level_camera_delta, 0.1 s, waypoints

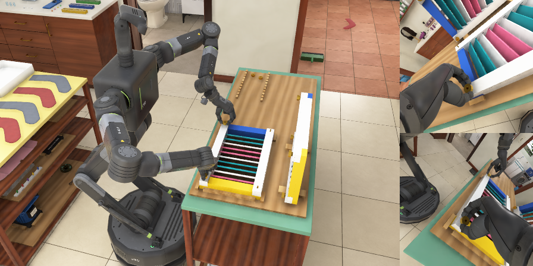R -13 1094 1077, -1 100 -1, 12 1 99, 17, tips 15 33 123, 25 64 125, 5 65 125, -10 40 62, -21 39 56. L 92 1092 1444, -1 100 1, -98 -1 19, 18, tips 16 -30 124, 24 -63 125, 6 -64 125, -10 -40 61, -21 -40 55. Base. Camera 1171, -2 63 78, 100 3 0

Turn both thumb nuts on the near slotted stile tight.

R501500500500529499486t503523491i497487495m500485494r500500498l500501498 L501499499499529500486t501479493i499509498m500510496r500500498l500501499
